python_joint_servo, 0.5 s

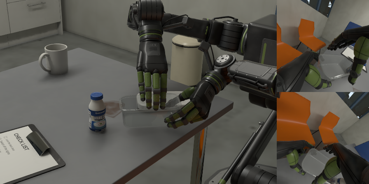R joints 106 51 -83 97 101 -70 4, 508 -172 111, 0 1 -100, 71 71 1, 96, tips 15 -16 122, 21 109 123, 4 108 125, -13 107 121, -28 101 104. L joints 96 -2 -97 106 -150 98 -7, 485 -149 53, 59 -62 -52, -72 -69 0, 68, tips 14 -3 125, 23 -87 125, 5 -86 125, -10 -43 56, -22 -42 51. Torso joints 126. Camera 1236 392 562, -68 -59 -44, -66 75 2
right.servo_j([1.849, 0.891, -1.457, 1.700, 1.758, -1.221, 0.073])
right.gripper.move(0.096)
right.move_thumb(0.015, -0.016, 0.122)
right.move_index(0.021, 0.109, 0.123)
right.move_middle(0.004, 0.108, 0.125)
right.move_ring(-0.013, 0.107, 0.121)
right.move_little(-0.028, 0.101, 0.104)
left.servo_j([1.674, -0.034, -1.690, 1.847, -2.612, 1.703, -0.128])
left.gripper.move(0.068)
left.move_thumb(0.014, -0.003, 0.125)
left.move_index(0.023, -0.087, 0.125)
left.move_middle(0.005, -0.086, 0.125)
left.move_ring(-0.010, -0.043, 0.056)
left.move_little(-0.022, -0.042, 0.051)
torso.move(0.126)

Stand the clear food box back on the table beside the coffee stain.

right.servo_j([1.826, 0.908, -1.500, 1.753, 1.723, -1.164, 0.097])
right.gripper.move(0.087)
right.move_thumb(0.015, -0.003, 0.125)
right.move_index(0.021, 0.096, 0.126)
right.move_middle(0.004, 0.097, 0.126)
right.move_ring(-0.013, 0.095, 0.121)
right.move_little(-0.028, 0.090, 0.108)
left.servo_j([1.673, -0.034, -1.691, 1.848, -2.614, 1.703, -0.126])
left.gripper.move(0.053)
left.move_thumb(0.022, -0.071, 0.100)
left.move_index(0.021, -0.051, 0.117)
left.move_middle(0.005, -0.052, 0.114)
left.move_little(-0.021, -0.041, 0.052)
